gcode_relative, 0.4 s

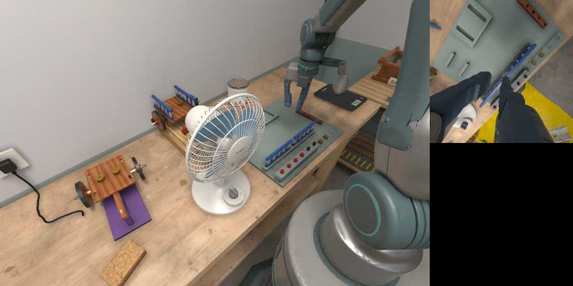R 350 -352 197, 0 1 -100, -97 -23 0, 22. Base. Camera 135 322 658, 49 -52 -70, -75 -66 -4

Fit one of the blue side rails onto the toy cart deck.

G91 G1 X-39.6 Y-39.6 Z-60.0 A0.2 B-0.1 C-18.6 S21.5
